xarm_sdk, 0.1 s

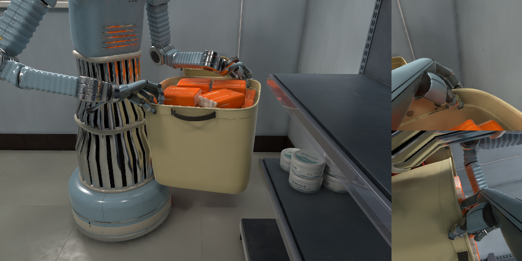R 302 -4 633, 51 41 -76, -36 90 24, 0, tips 18 81 126, 26 94 128, 6 96 127, -11 98 122, -28 93 106. L 356 476 640, 47 29 -83, 35 -93 -13, 0, tips 15 -83 125, 24 -96 127, 6 -95 128, -11 -94 123, -28 -95 106. Camera 1096 -599 1004, -64 64 -42, 71 71 1
right.set_servo_cartesian([302.2, -3.9, 633.1, 162.3, 37.5, -169.0])
right.set_gripper_position(0)
right.move_thumb(18.0, 80.9, 125.9)
right.move_index(26.1, 94.2, 128.0)
right.move_middle(6.0, 96.2, 127.3)
right.move_ring(-11.2, 97.9, 122.0)
right.move_little(-27.7, 92.7, 106.2)
left.set_servo_cartesian([356.2, 475.8, 639.6, -171.0, -32.8, 15.5])
left.set_gripper_position(0)
left.move_thumb(14.6, -82.5, 125.1)
left.move_index(24.1, -95.7, 127.4)
left.move_middle(5.7, -95.2, 127.9)
left.move_ring(-10.9, -94.1, 122.5)
left.move_little(-28.1, -94.7, 106.4)

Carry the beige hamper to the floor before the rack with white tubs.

right.set_servo_cartesian([306.8, -30.4, 639.3, 162.3, 37.5, -171.4])
right.move_thumb(18.3, 99.9, 117.6)
right.move_index(22.9, 83.0, 123.2)
right.move_middle(5.7, 90.0, 124.3)
right.move_ring(-11.2, 96.3, 121.4)
right.move_little(-27.0, 93.3, 105.5)
left.set_servo_cartesian([379.6, 447.8, 647.3, -171.1, -33.2, 13.3])
left.move_thumb(18.4, -99.2, 117.4)
left.move_index(22.7, -86.0, 123.2)
left.move_middle(6.0, -88.8, 124.4)
left.move_ring(-10.9, -91.1, 121.3)
left.move_little(-27.8, -94.7, 106.4)
